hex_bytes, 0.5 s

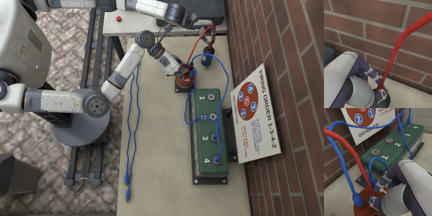R 73 870 526, 61 76 22, 35 -1 -94, 1, tips 19 36 123, 18 57 125, 6 45 63, -10 43 56, -22 41 51. L 199 869 663, 42 77 -48, -77 2 -64, 1, tips 18 -35 124, 16 -57 125, 7 -45 63, -10 -43 56, -22 -41 51. Base. Camera 1031, -3 93 36, 100 3 0

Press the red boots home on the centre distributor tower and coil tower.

83F7FE76A800800800FB67FD68889B7D19798B480080080080080080080080080086D81D74F800800800FA47EE9868A77B76728BD800800800800800800800800800800800800
